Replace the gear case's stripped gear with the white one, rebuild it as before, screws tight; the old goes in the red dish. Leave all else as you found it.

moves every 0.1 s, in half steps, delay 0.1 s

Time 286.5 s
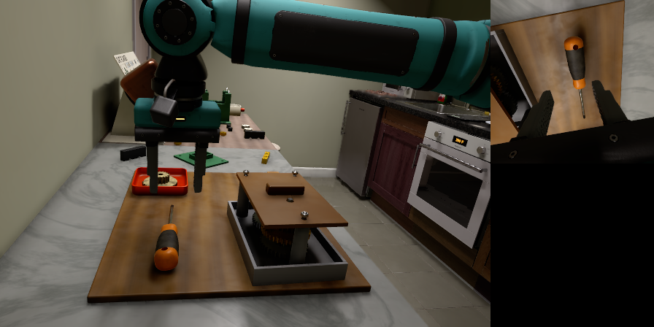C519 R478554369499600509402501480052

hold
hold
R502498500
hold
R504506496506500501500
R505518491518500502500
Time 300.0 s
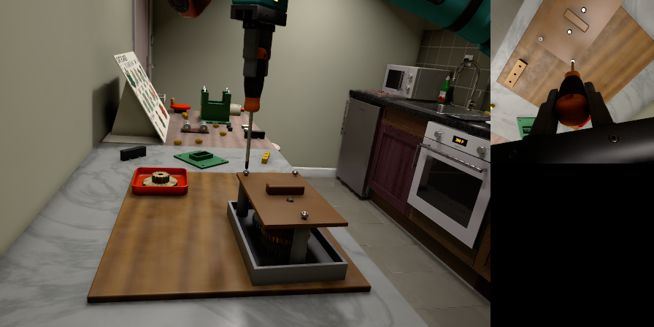C519 R505512401502600500460501408033

R502498500500364500500
R502498498500364498500
R502498498500364498500
R502496500500364500500
R504496500500364500500
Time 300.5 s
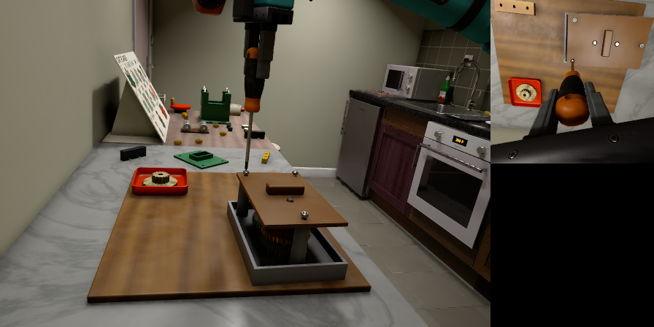C519 R506513401501600501556501417033

R504496500500364500500
R502498500500364500500
R500498500500364500500
R502498500500362500500
R502498500502366500500
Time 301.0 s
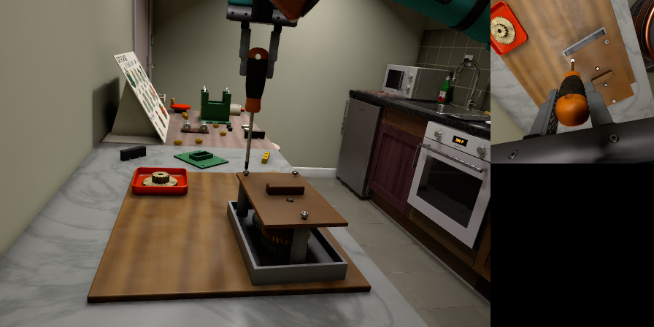C519 R506513401499600501600501503033

R502498500502400500500
R502498498502444500500
hold
R502496498500494500500
hold
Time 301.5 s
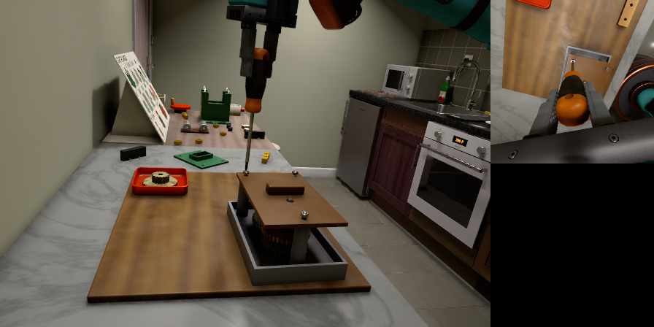C519 R506513401498600501578501562033

hold
hold
R502500500
R502502500
R502506500500504500500
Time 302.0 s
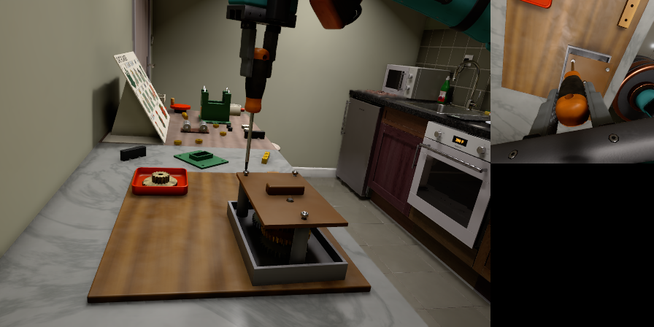C519 R505513401498600501578501563033

R502510500500518500500
R502508498500556500500
R502504498500596500500
R502502498500626500500
R502502500500638500500
